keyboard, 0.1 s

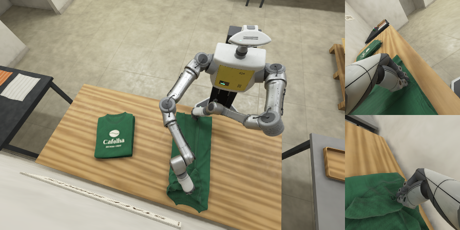R 38 1154 87, 3 100 -6, 44 -7 -90, 0, tips 17 42 134, 26 53 135, 4 52 135, -11 51 132. L 117 1183 590, 0 100 1, 96 0 -28, 0, tips 18 -45 134, 27 -55 136, 6 -52 134, -11 -51 132. Base. Camera 1220, -5 89 46, 100 6 0

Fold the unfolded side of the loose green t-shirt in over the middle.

-
